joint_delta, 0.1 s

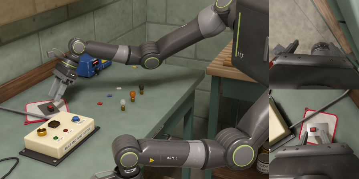R joints 49 27 56 34 -75 -20, 763 -348 964, 52 16 -84, 29 -96 0, 45. L joints 44 9 59 11 -102 6, 641 235 851, 0 0 -100, 0 -100 0, 110. Torso joints 755. Camera 837 962 1576, -26 -87 -42, -95 30 -2

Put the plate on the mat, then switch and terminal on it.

R444558596575446474502
